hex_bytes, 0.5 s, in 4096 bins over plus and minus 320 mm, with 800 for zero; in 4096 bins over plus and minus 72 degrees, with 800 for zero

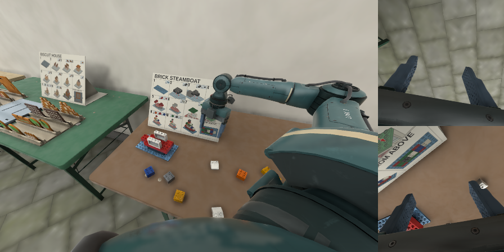R 96 379 424, -13 98 -12, 75 2 -66, 85. L -440 362 -5, 0 100 1, 14 1 -99, 72. Base. Head -34 40. Camera 1258, 0 64 77, 100 0 0

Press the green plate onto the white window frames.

9F5A757F88A185ECA23A8800800800800800800586800800800800800
